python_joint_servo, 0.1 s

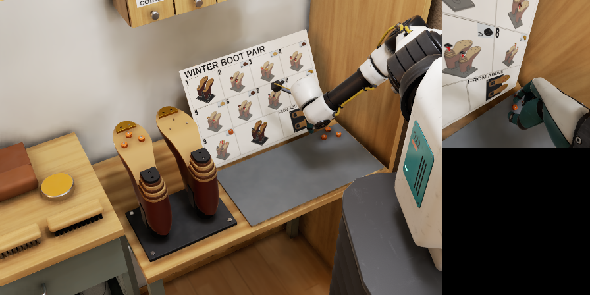R joints -44 60 82 31 -65 139, 70 -680 805, 0 0 -100, -59 -81 0, 12, tips 15 27 124, 15 66 126, 6 44 75, -10 40 66, -21 39 60. Torso joints 459. Base. Camera 368 581 1912, -1 -73 -68, -100 6 -4
arm.servo_j([-0.773, 1.045, 1.432, 0.535, -1.143, 2.421])
arm.gripper.move(0.012)
arm.move_thumb(0.015, 0.027, 0.124)
arm.move_index(0.015, 0.066, 0.126)
arm.move_middle(0.006, 0.044, 0.075)
arm.move_ring(-0.010, 0.040, 0.066)
arm.move_little(-0.021, 0.039, 0.060)
torso.move(0.459)
base.move(0.000, 0.000, 0.000)

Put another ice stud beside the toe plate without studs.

arm.servo_j([-0.819, 1.008, 1.389, 0.498, -1.057, 2.422])
arm.gripper.move(0.013)
arm.move_middle(0.006, 0.043, 0.075)
